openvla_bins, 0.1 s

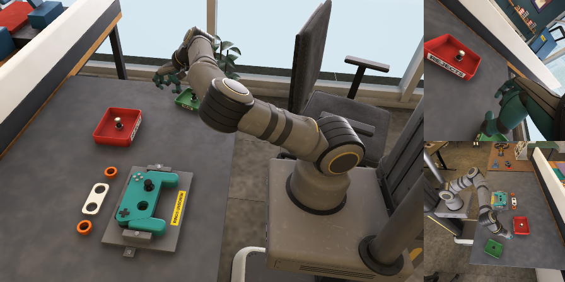R -138 -156 1012, -1 72 69, -88 -33 33, 19, tips 13 17 90, 14 61 92, 5 36 62. Base. Camera 1560, 1 -72 -70

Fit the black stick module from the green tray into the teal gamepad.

128 128 128 128 128 128 61 128 128 128 128 128 128 128 128 128 128 128 128
